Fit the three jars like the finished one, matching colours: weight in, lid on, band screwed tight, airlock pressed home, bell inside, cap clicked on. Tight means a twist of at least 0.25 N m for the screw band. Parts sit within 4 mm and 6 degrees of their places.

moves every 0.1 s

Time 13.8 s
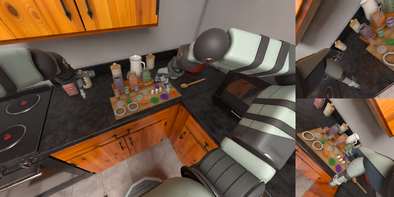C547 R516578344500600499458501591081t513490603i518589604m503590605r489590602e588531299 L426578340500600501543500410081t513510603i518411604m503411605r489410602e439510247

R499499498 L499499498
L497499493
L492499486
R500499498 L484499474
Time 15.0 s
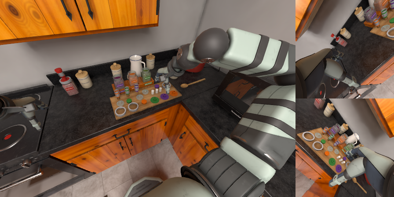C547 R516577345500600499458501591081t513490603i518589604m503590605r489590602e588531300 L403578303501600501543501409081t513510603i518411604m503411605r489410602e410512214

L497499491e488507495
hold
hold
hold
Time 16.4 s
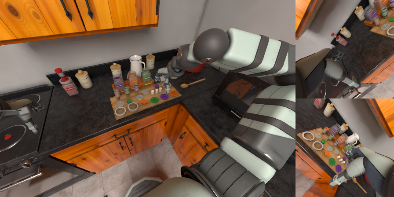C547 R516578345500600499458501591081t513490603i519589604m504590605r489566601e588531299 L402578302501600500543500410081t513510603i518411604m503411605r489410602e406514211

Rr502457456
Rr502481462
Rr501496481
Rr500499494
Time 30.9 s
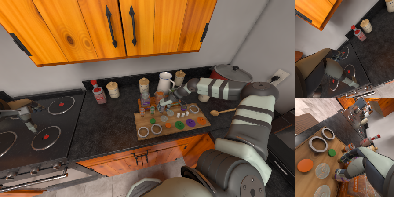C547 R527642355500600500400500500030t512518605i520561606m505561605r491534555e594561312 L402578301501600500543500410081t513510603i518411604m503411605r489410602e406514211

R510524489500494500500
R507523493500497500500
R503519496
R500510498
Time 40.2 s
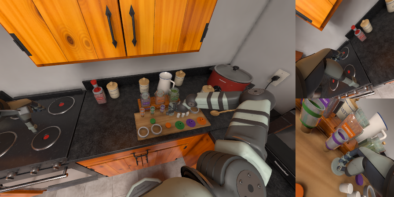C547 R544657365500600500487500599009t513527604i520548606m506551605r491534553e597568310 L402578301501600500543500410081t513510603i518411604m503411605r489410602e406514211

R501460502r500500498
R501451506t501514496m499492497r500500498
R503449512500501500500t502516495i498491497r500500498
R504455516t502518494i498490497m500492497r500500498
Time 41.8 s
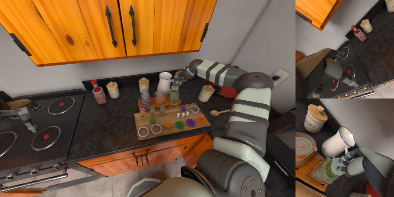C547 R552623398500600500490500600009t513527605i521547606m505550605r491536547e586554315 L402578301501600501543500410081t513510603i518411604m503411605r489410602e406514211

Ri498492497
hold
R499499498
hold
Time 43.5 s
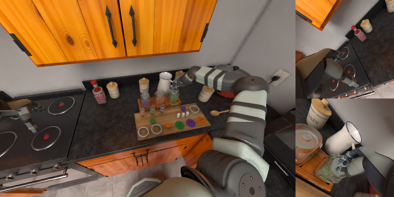C547 R551632397500600500491500600013t513525605i521549606m504552606r491536546e587558316 L402578301501600500543500410081t513510603i518411604m503411605r489410602e406514211

Ri500503500m500503500
Ri500503500r500499501
R500494498t500501500i500503500m500501500r500499503
R500487498
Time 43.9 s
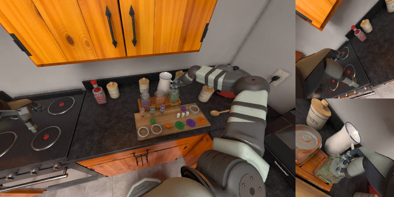C547 R551631397500600500491500600018t513522605i521552606m504555605r491536547e587558316 L402578301501600500543500410081t513510603i518411604m503411605r489410602e406514211

R506483492i499503500r500499504
R516482482i499502500m501500500r500499504
R526488472r500499504
R532496466i500500499m501499500r500499504
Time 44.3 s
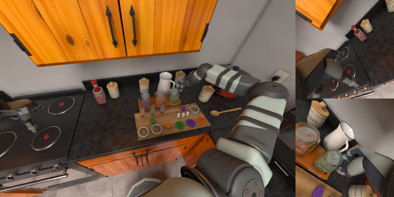C547 R560624388500600501491499600018t513524605i520555606m505555605r492534553e596559308 L402578301501600500543500410081t513510603i518411604m503411605r489410602e406514211

R533506465500499500500t499497500i500503500m500503500
R532514466t499494500i500506500m500506500
R531519467t499491500i500509500m500509500r500500501
R530521468499499500500m500507500
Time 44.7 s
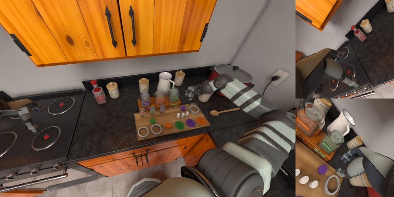C547 R572630375500600501490499599028t512519605i520560606m505560605r492534555e609577293 L402578301501600500543500410081t513510603i518411604m503411605r489410602e405514211

R529522468e512547464
R530522467
R531522467500500499500
R530522467
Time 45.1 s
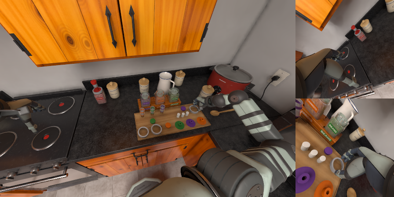C547 R585640361500600500489500599036t512515605i520564605m505564606r492534555e613596276 L402578301501600500543500410081t513510603i518411604m503411605r489410602e405514211

R529522468500499500500
R528521470
R522518476
R513514485
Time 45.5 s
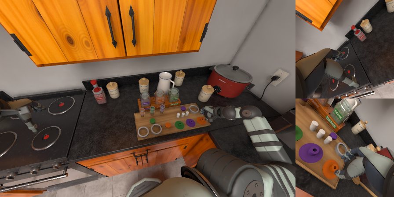C547 R597650348500600500488500599036t512515605i520564605m505564606r492534555e612606261 L402578302501600501543500410081t513510603i518411604m503411605r489410602e405514212

R506508493
hold
hold
hold
hold
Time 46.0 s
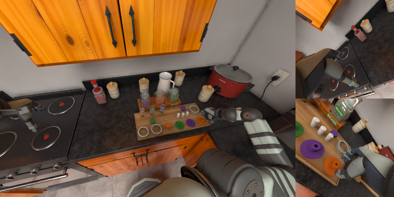C547 R598652347500600500488500599036t512515605i520564605m505564606r492534555e612606258 L402578302501600500543500410081t513510603i518411604m503411605r489410602e405514212

hold
R498501501
R497504503t501504500i500498500m500498500e498504504
R498508502t501507500i500495500m500494500e497506502
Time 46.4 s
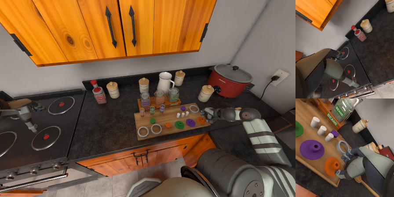C547 R598653348500600500488500599036t512515605i520564605m505564606r492534555e611607259 L402578302501600501543500410081t513510603i518411604m503411605r489410602e405514212

R499512500
R499512500t500506500i500495500m500494500
R499511499t500505500i500495500m500494500
R499508499t500505500i500495500m500494500
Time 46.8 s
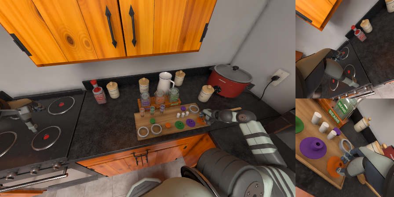C547 R598658349500600500488500599022t513523605i520558605m505556606r492534555e610609259 L402578302501600500543500410081t513510603i518411604m503411605r489410602e405514212

R499504499t500504500i500495500m500494500
Rt500500499i500495500m500500499
Rt500505499i500499500m500498499
Rt501510497i499498499m500497498r500500498
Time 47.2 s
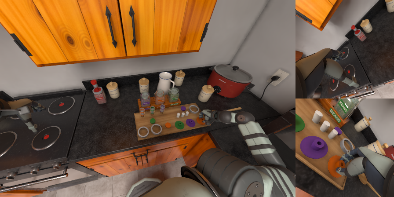C547 R598659349500600500488500599019t513523605i520554606m505554606r492534555e610609259 L402578302501600500543500410081t513510603i518411604m503411605r489410602e405514212

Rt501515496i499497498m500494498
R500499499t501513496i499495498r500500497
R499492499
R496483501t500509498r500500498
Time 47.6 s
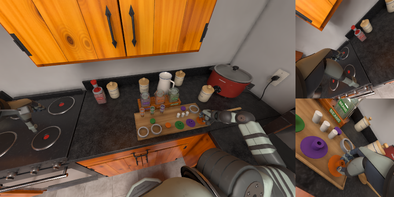C547 R597658349500600500488500599016t513526604i520555605m505554605r492534553e610609259 L402578302501600500543500410081t513510603i518411604m503411605r489410602e405514212

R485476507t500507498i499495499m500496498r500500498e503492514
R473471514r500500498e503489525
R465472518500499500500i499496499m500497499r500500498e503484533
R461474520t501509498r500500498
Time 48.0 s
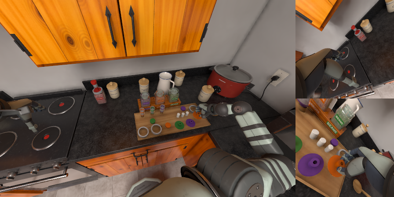C547 R587647355500600500487500599016t513525604i520555605m505553605r492534550e612604269 L402578302501600500543500410081t513510603i518411604m503411605r489410602e405514212

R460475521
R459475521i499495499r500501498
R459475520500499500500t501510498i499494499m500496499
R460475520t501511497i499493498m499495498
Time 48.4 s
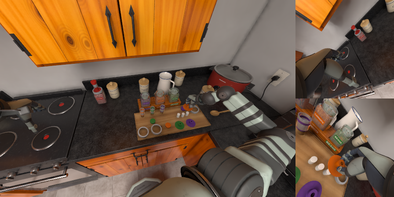C547 R572638363500600500487500599016t513526604i520556605m506553605r492534548e612587286 L402578302500600500543500410081t513510603i518411604m503411605r489410602e405514211

R460475521r500501499
R460475521
R460477520m500496499r500501499
R458478520500499501500
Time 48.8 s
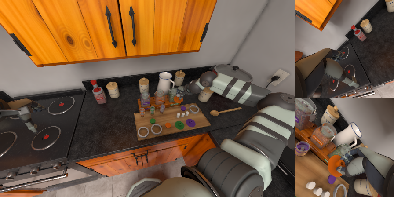C547 R552627375501600500486500599015t513526605i520555605m505553605r492536547e602561303 L402578301501600500543500410081t513510603i518411604m503411605r489410602e406514211

R457482522
R456487523501499500500
R456492522501499500500
R459497521
